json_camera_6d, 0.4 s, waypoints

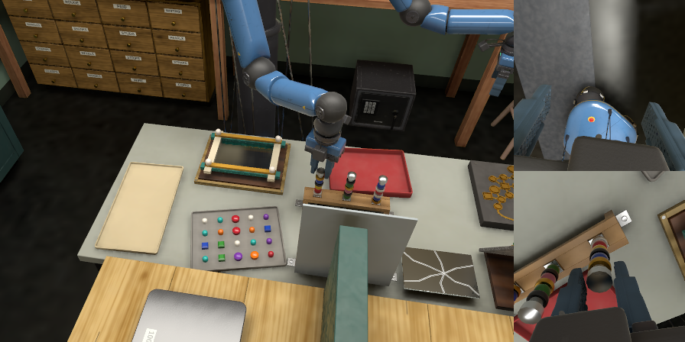R 180 -2 1260, 0 68 73, -87 -36 33, 31. L 803 -294 1519, 0 68 73, -40 67 -63, 94. Base. Camera 1078, 0 -68 -73
{"right": {"position": [0.180, -0.002, 1.260], "rotation": [-0.487, 0.637, -0.597, -0.873, -0.358, 0.331], "gripper": 0.031}, "left": {"position": [0.803, -0.294, 1.519], "rotation": [0.919, 0.291, -0.267, -0.395, 0.671, -0.628], "gripper": 0.094}, "base": [0.000, 0.000, 0.000]}

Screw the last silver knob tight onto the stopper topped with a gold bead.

{"right": {"position": [0.180, -0.002, 1.261], "rotation": [0.371, 0.681, -0.632, -0.929, 0.271, -0.253], "gripper": 0.031}, "left": {"position": [0.803, -0.295, 1.518], "rotation": [0.919, 0.291, -0.267, -0.395, 0.668, -0.630], "gripper": 0.094}, "base": [0.000, 0.000, 0.001]}
